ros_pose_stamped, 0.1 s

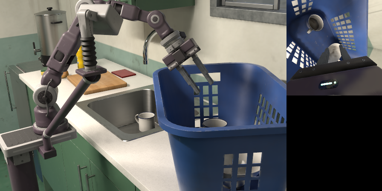R 504 -404 427, 33 -50 -80, 60 -55 59, 40. Camera -213 -1277 793, 47 82 -33, 86 -51 -6
pose: {position: {x: 0.5036, y: -0.4037, z: 0.4274}, orientation: {x: 0.877, y: 0.363, z: 0.060, w: 0.309}}
gripper: {position: 0.0404}

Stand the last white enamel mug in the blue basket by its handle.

pose: {position: {x: 0.5147, y: -0.3766, z: 0.4461}, orientation: {x: 0.833, y: 0.438, z: 0.068, w: 0.331}}
